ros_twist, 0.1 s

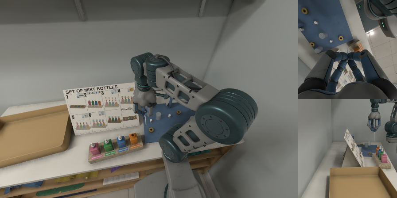R 406 97 250, 0 0 -100, -31 95 0, 8, tips 0 -13 157, 13 0 156, 0 14 157, -14 0 155. Base. Camera 21 149 719, 71 -13 -70, -18 -98 0

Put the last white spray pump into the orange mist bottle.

twist: {linear: {x: -0.092, y: 0.198, z: 0.008}, angular: {x: 0.00, y: 0.00, z: 0.00}}
gripper: {position: 0.000}
thumb: {thumb_x: 0.000, thumb_y: 0.000, thumb_z: 0.000}
index: {index_x: 0.000, index_y: 0.000, index_z: 0.000}
middle: {middle_x: 0.000, middle_y: 0.000, middle_z: 0.000}
ring: {ring_x: 0.000, ring_y: 0.000, ring_z: 0.000}
cmd_vel: {linear: {x: 0.000, y: 0.000}, angular: {z: 0.00}}
